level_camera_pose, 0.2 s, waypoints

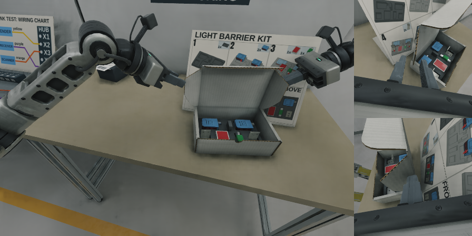R 308 233 411, -82 57 7, 8 0 100, 0. L 0 203 388, 70 57 42, 47 6 -88, 30. Base. Head 10 42. Camera 394, 0 67 74, 100 0 0
R577558353418557507508500600000 L500551347570557542547506412030 B500500500 E500500

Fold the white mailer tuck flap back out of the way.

R576558353418557507509500600000 L500550344562557553564501424030
